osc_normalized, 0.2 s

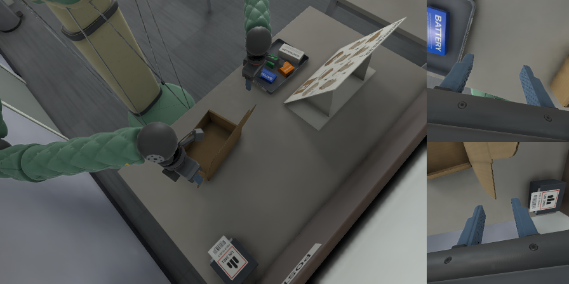R 752 -319 273, 26 1 -97, 97 2 26, 40. L 669 151 131, 1 -1 -100, 2 -100 1, 69. Base. Camera 941 -374 929, -29 25 -93, 80 59 -9

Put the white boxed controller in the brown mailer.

[0.000, 0.000, 0.000, 0.000, 0.000, 0.000, 0.28, 0.026, 0.280, -0.018, 0.000, 0.000, 0.000, -0.25, 0.000, 0.000, 0.000]
